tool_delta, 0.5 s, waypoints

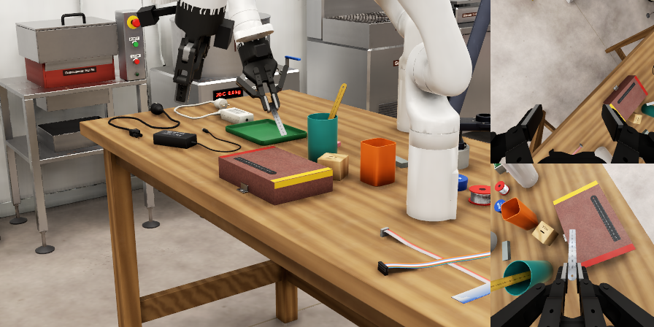R 47 373 1711, 26 86 -44, -96 19 -19, 12. L -98 231 1205, -21 94 28, 18 -25 95, 85. Camera 533, -1 29 96, 100 3 0

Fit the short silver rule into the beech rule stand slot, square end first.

R553445512490447537488 L500500500
